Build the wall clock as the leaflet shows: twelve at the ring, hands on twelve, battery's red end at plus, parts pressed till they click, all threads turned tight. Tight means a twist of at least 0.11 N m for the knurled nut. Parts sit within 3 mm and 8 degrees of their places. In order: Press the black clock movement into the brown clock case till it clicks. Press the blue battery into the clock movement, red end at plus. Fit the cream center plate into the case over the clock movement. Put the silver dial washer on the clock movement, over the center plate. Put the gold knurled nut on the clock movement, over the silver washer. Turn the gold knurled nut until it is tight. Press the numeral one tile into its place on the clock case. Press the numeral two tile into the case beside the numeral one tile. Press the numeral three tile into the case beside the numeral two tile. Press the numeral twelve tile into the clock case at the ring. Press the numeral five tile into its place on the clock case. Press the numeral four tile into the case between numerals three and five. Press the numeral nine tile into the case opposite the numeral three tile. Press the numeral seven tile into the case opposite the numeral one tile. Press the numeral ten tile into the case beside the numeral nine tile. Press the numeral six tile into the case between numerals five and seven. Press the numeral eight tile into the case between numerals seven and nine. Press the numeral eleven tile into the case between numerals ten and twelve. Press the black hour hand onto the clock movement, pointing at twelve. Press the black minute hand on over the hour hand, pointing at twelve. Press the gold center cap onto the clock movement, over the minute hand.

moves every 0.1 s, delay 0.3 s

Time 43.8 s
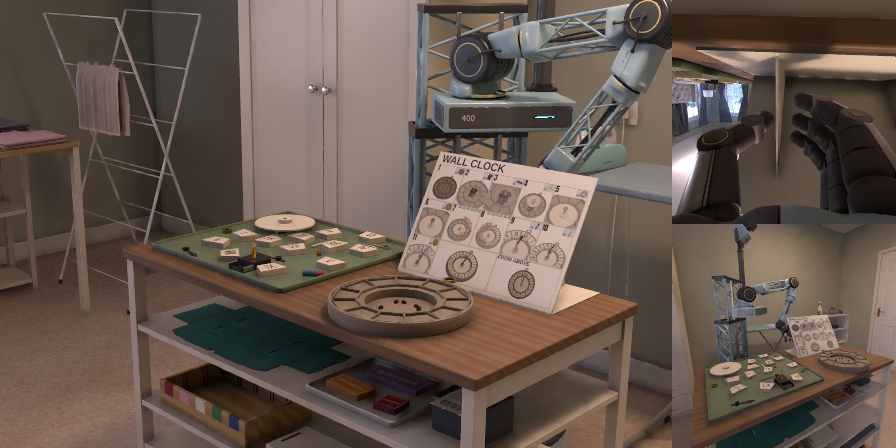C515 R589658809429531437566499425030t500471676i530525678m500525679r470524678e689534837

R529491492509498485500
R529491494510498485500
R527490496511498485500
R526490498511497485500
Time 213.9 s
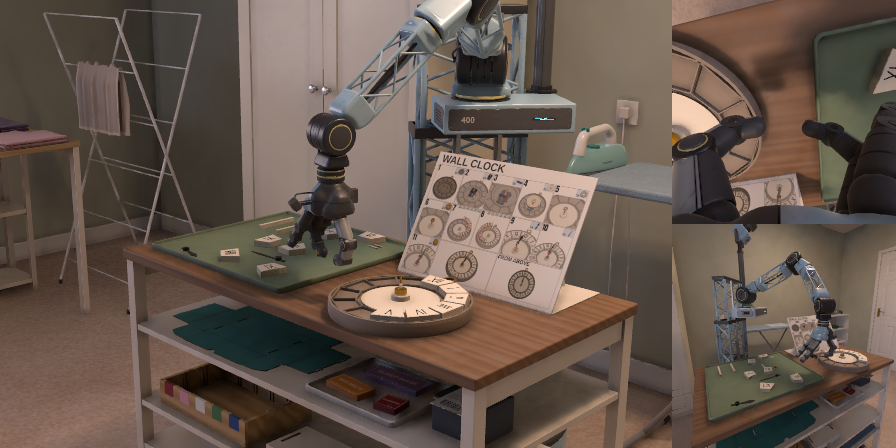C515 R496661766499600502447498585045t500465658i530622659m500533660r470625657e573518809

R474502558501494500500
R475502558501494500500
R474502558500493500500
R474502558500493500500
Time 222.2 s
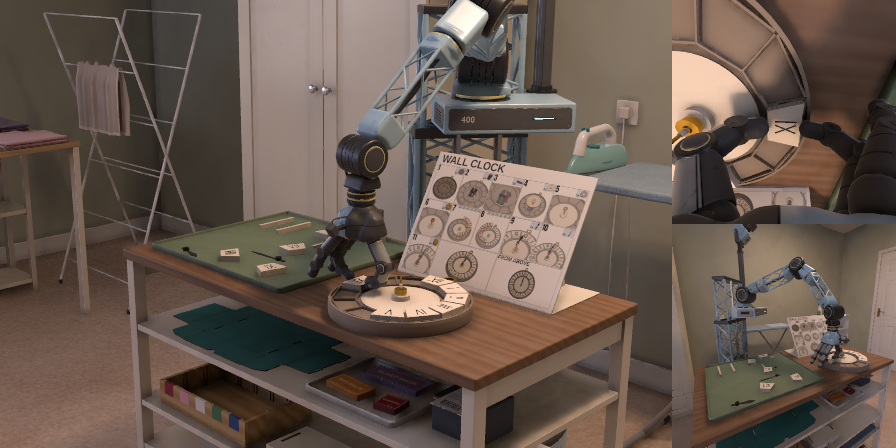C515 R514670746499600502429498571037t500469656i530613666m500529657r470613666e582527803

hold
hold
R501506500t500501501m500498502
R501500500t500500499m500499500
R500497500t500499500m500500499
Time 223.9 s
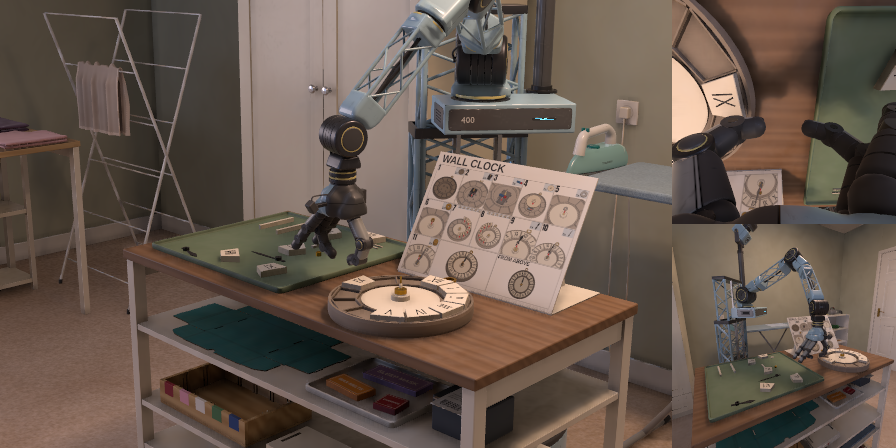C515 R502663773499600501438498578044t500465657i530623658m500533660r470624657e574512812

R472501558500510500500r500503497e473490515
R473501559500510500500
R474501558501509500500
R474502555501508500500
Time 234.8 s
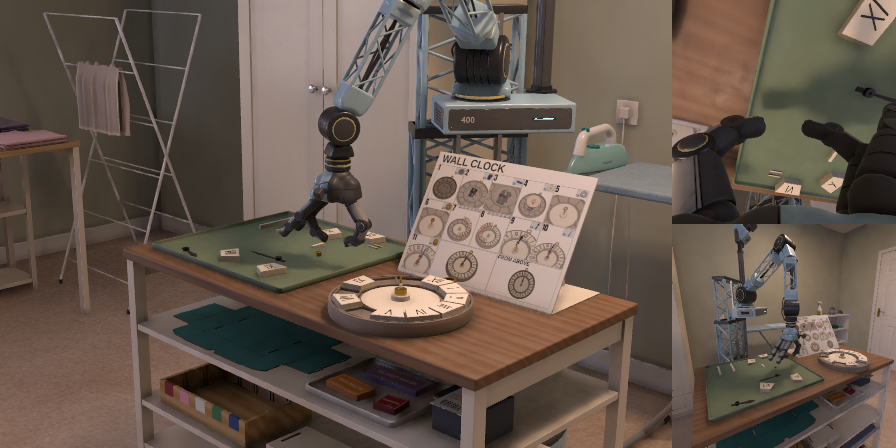C515 R501664810497600502418497558044t500465658i530624657m500532660r470624657e560496827

R496501563501519500500
R496501563501518500500
R496502560501513500500
R496504555500508500500
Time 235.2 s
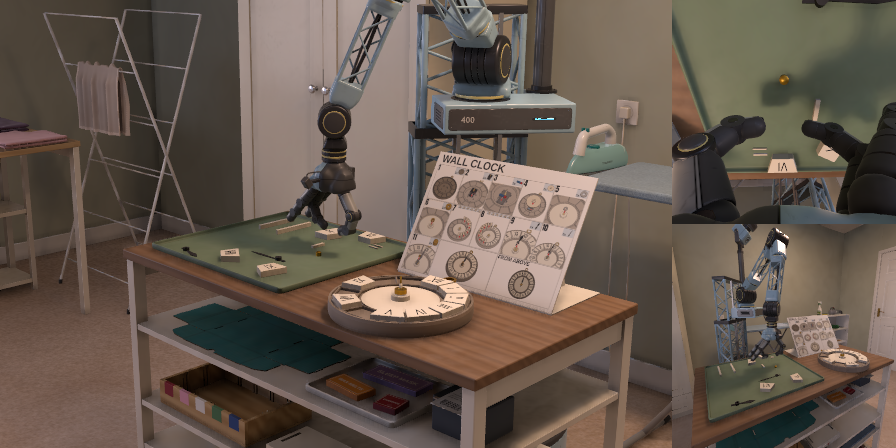C515 R499664838498600503439496579044t500465658i530624657m500532660r470624657e550491837

R497507541500504500500
R499507526
R500506512
R500504504501500500500
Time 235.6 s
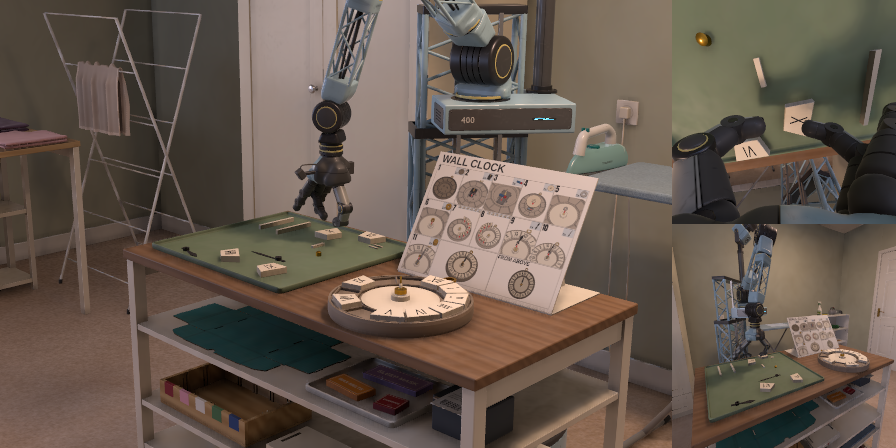C515 R498666861498600503450497587044t500465658i530624657m500532660r470624657e535487851

R500502501
hold
R500501500
hold
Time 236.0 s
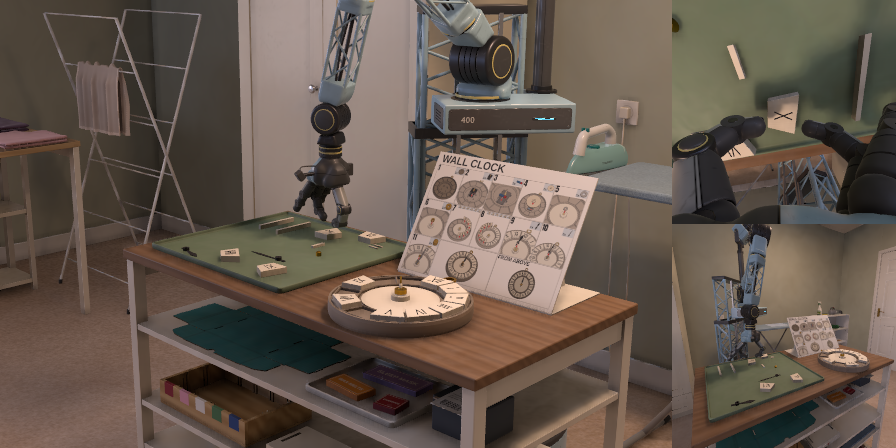C515 R498668864498600504450496587044t500465658i530624657m500532660r470624657e532488854

hold
hold
R500505500
R500510500
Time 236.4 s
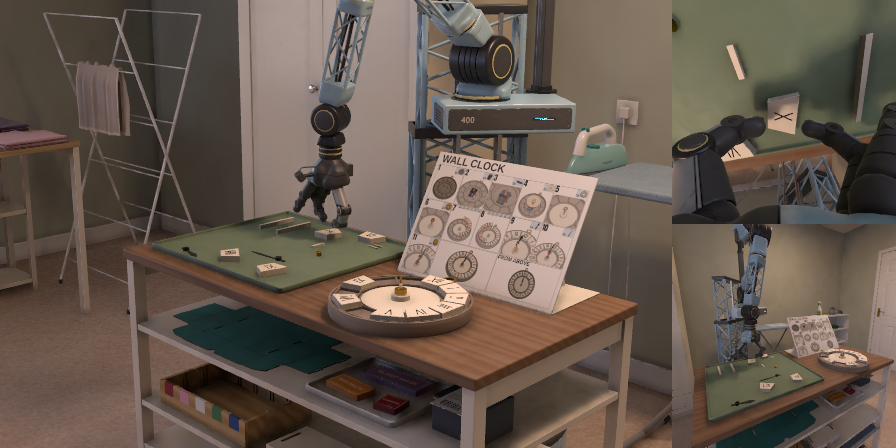C515 R498668864498600504450496587044t500465658i530624657m500532660r470624657e532489853

R500512500
R500510500t500502500m500499501
R500506500t500503500i500498502m500498500r500498502
R500504500t500502500i500500499m500499500r500501500
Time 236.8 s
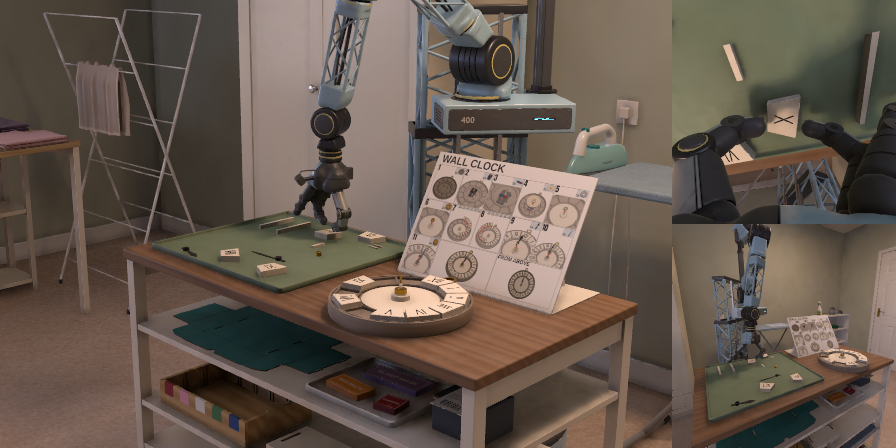C515 R498672864498600504450496587044t500465658i530624657m500532660r470624657e528491854

Rm500499500
hold
Ri500505496
Rt500504500i500504496m500497500
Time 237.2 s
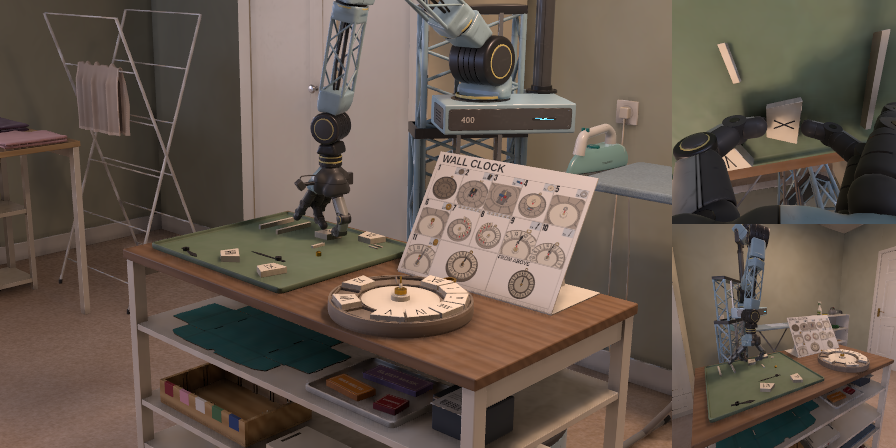C515 R498674864498600504450496587041t500467658i530622659m500531660r470625657e526493855

Rt500505500m500495500
Rt500505500i500503497m500495500
Rt500499500m500495500
Rt500500499i500504497m500498499r500501499
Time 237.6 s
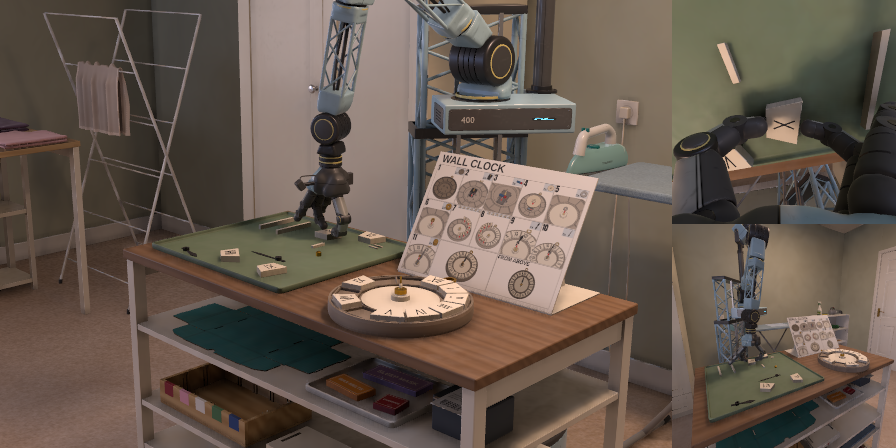C515 R498674864498600504451496587037t500469658i530621660m500529660r470623658e526493855

Ri500501499r500499501
Rr500498502
Rt500502499i500498502m500498499r500498502
R500499500i500496503r500498502
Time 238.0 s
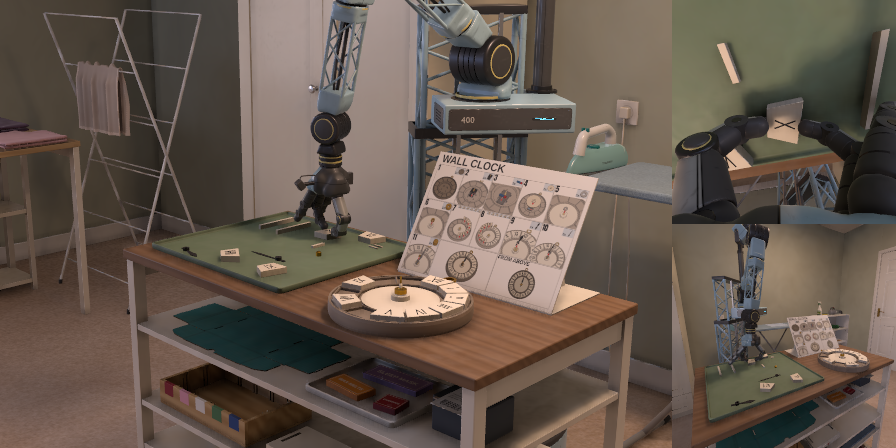C515 R498674864498600504451496587036t500469658i530622659m500528660r470622659e526493855

R500498500
R500498500
Ri500497502
hold
hold
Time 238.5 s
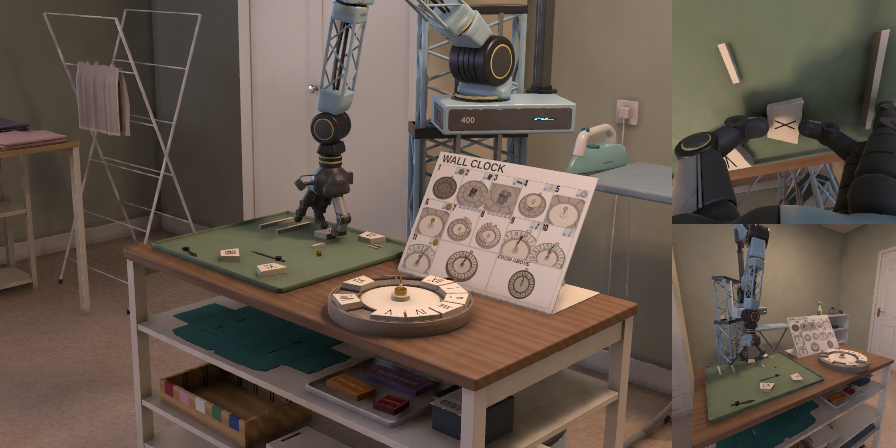C515 R498673864498600504450496587036t500469658i530618663m500528660r470620662e526492855

R500497500t500502499i500497502m500496498r500499501
R501493499t500503499i500495504r500497502
R503490492i500493505r500496503
R505489481i500493504r500496503
R509490466500501500500i500496503r500494504e531497474
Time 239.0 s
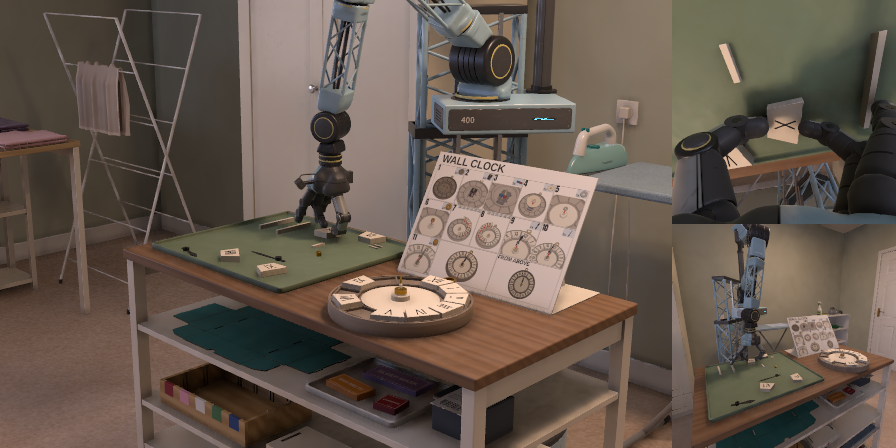C515 R498672864498600504451496587036t500469658i530614666m500528660r470619662e528491854

R513492453500502500500i500497502e533498473
R515494446501503500500e533500474
R517495442501504500500r500495503e530501478
R516495441500505500500e531503477
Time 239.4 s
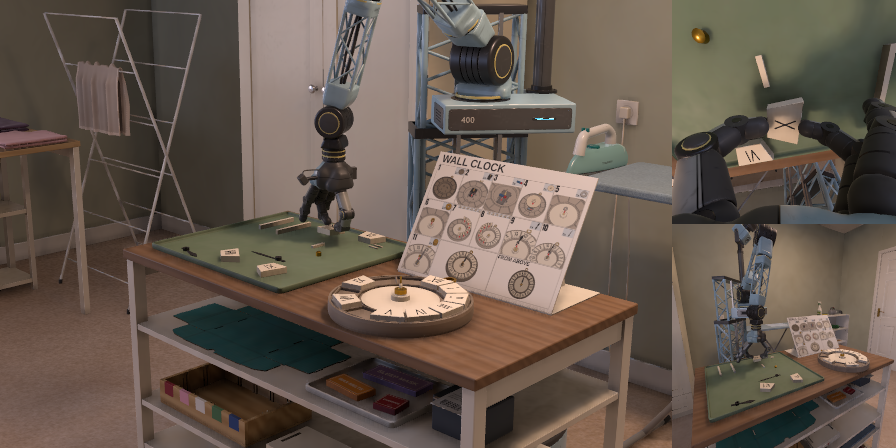C515 R501668850498600503452496588036t500469658i530608670m500528660r470612667e540489845

R516495442500505500500i500499500r500495503
R516496442500504500500
R516496441499504500500
R516495441499505500500
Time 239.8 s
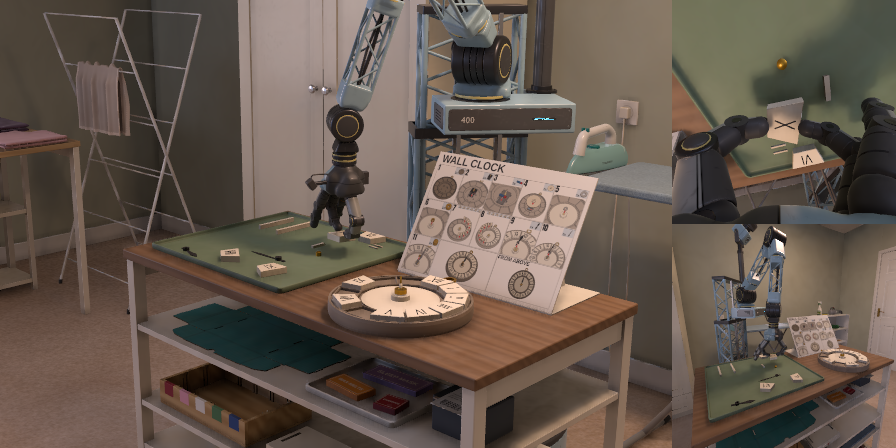C515 R508666825499600505458495591036t500469658i530606671m500528660r470608670e555491833

R516495440500505500500
R517495440500504500500
R516495440499504500500
R515495441499504501500
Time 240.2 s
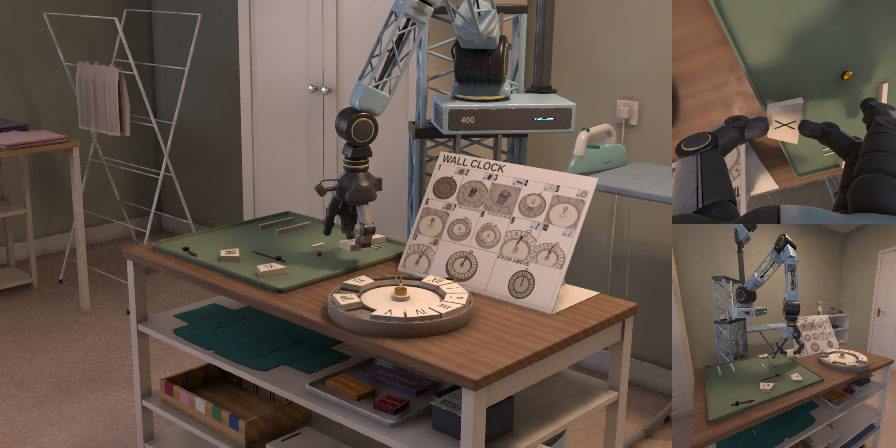C515 R515664799500600505465496594036t500469658i530605671m500528660r470606671e572497821

R516496441499504501500
R517498444500504500500
R514499449
R510502461499501500500
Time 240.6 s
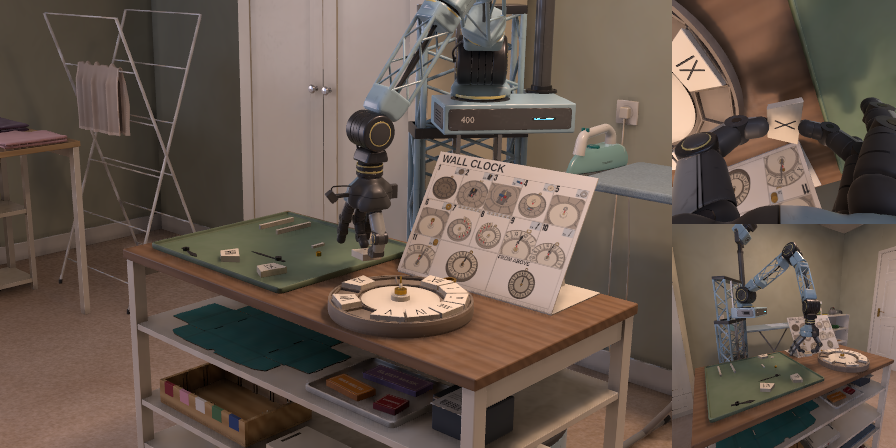C515 R522662773499600505471495596036t500469658i530605671m500528660r470606671e585505813

R507505475
R503505489
R501504496
hold
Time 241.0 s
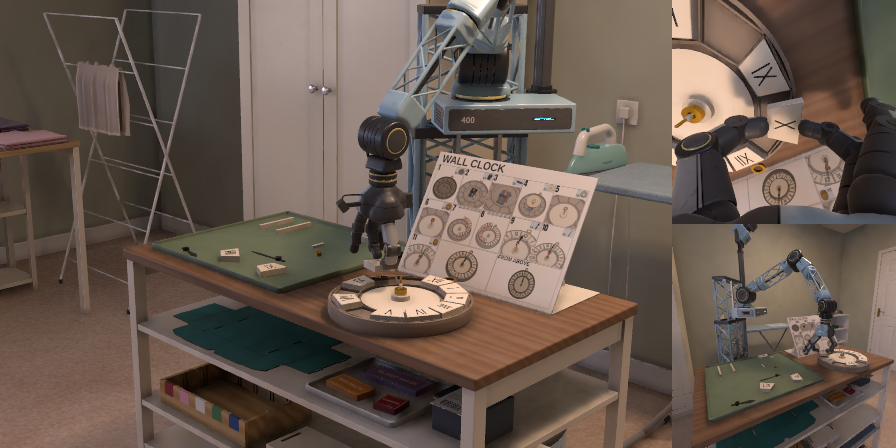C515 R527662755500600505474495596036t500469658i530605671m500528660r470606671e590514808

hold
hold
hold
hold
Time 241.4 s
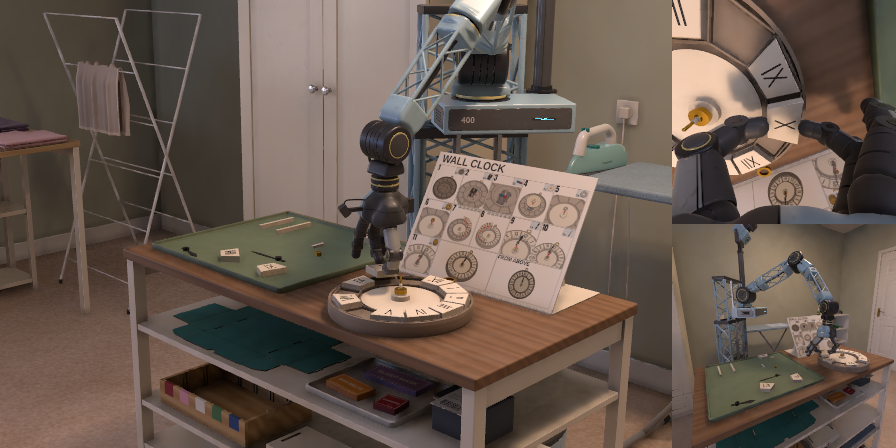C515 R527664754500600504474496596036t500469658i530605671m500528660r470606671e590515807

R499505500
R499509500t500502500i500501500m500496499r500501499
R499510500i500503499r500502499
R500508499i500504498m500497499r500504498
R500507500t500502499i500504498r500504497
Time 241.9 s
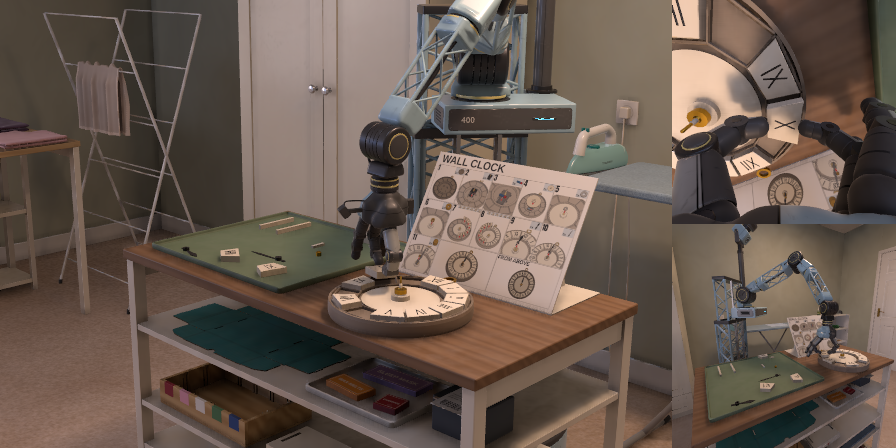C515 R527666754500600504474496596036t500469658i530606670m500528660r470606671e589516807

R500508500i500503498r500504498
R500509500i500503498r500503498
R500511501t500501500i500503497r500503498
R500512501i500502498
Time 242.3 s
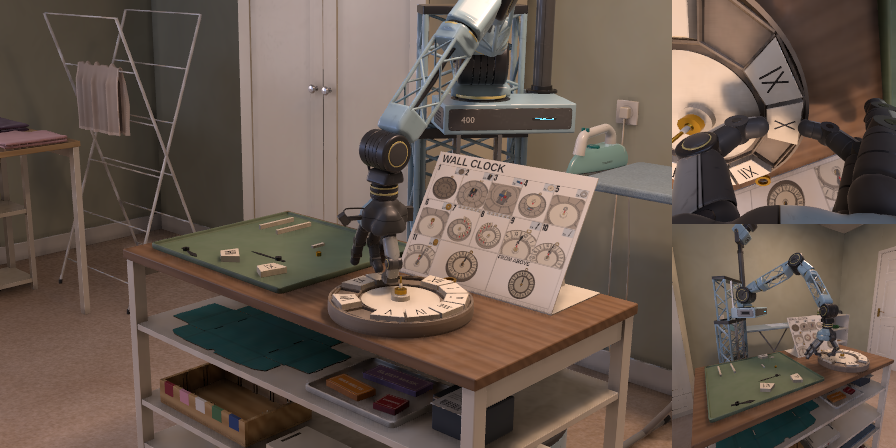C515 R527669754500600504473496596036t500469658i530611668m500528660r470610668e589519806

R501513501
R501512501i500502499r500502499
hold
Rr500501499
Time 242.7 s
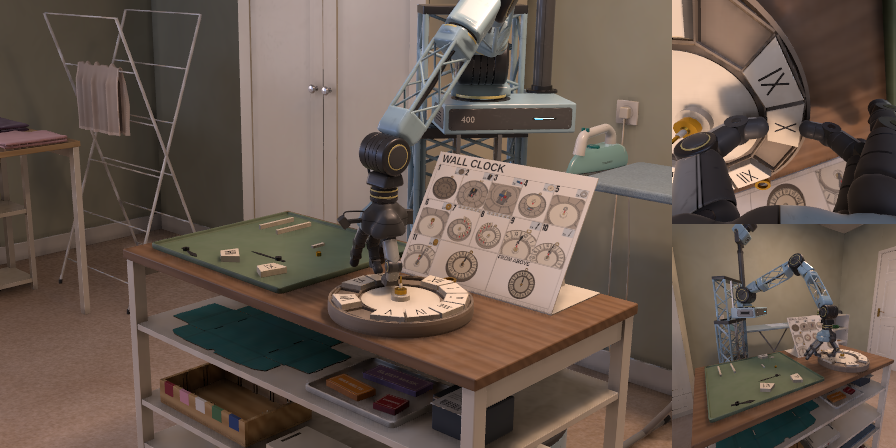C515 R527670754499600504474496596037t500469657i530613666m500529657r470613666e588520805

Rr500501499
R500510500m500497502
R500504500t500501500m500499501r500501500
R500499500t500499500m500500501
R500496501
R500492501t500499500m500501500
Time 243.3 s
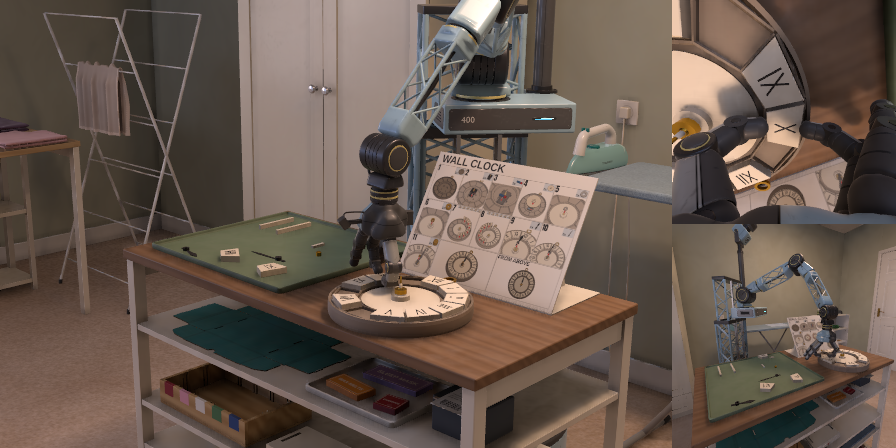C515 R527670754499600504474496596037t500469657i530615665m500529657r470615665e589520805

R500489500
R501488501t500498500i500504497m500501500r500503497
R500489509t500497501i500507494m500502502r500506495
R499490520500501500500i500508493m500502502r500508493
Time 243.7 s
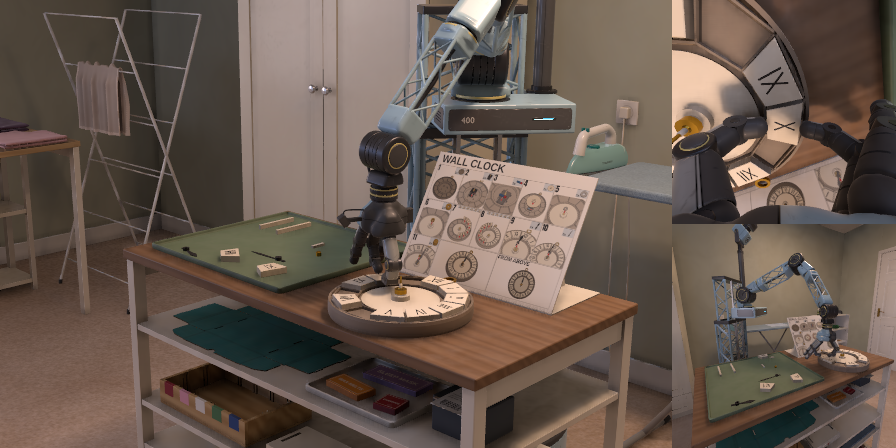C515 R527668754500600504474496596039t500468657i530615665m500530657r470615665e589517806

R498493536500507500500i500506495m500502502r500507494
R498496548500513500500i500504496
R498499557500519500500m500501501r500503498
R498501561501522500500i500501499
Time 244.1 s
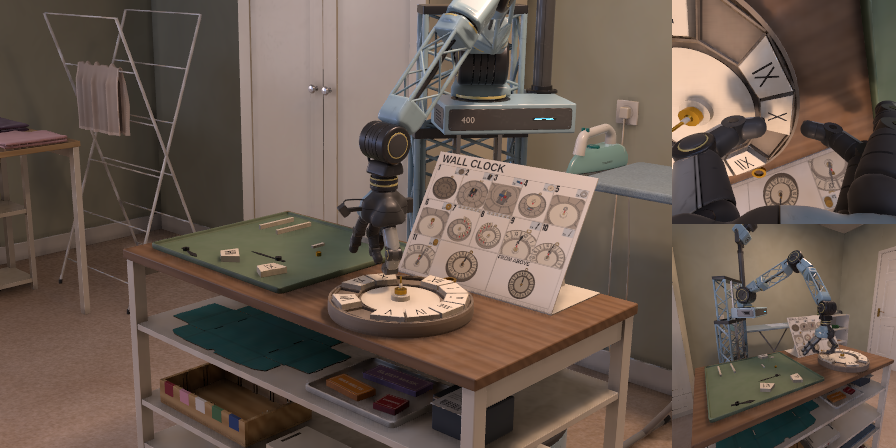C515 R527663760500600504475496597043t500465658i530621660m500532659r470621660e589510810

R498501562501523500500
R498501562501523500500
R497502562501523499500r500502498
R498502561501522499500
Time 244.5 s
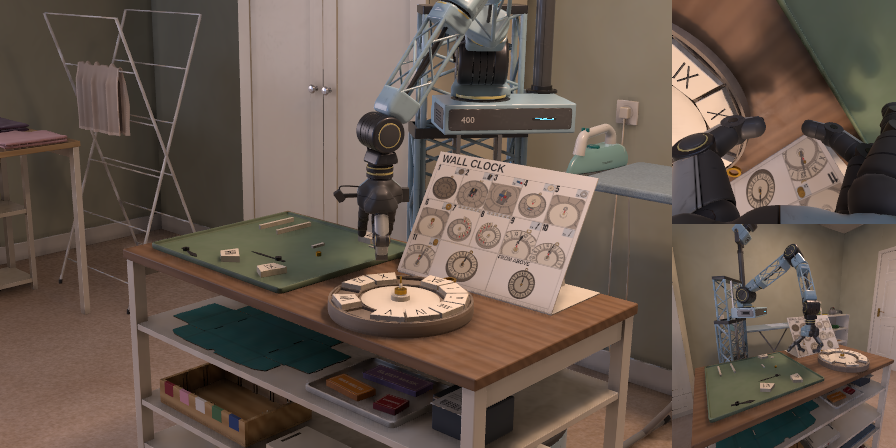C515 R526663785501600504504496600044t500465658i530624657m500533660r470624658e587501816

R498502562501522500500
R498501562501523500500
R497501562500523500500
R497502561500522500500
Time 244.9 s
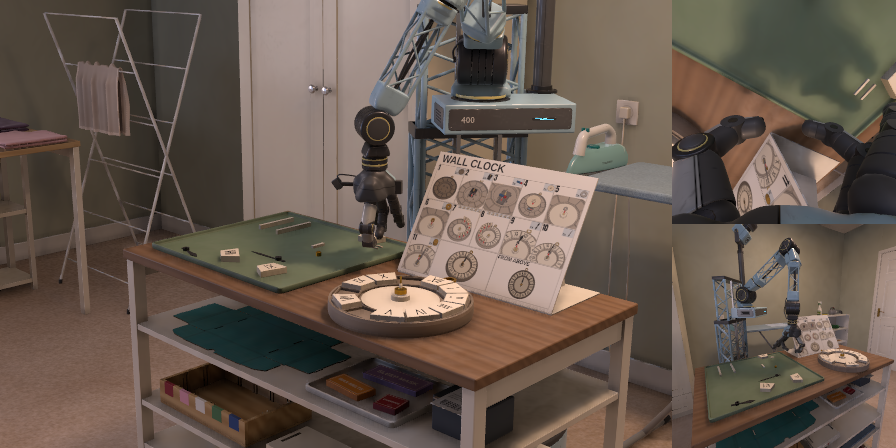C515 R525664812502600503538496592044t500465658i530624657m500533660r470623659e578493823

R498503557501517499500
R498505551501511499500
R498507538501506500500
R499507525e473500514
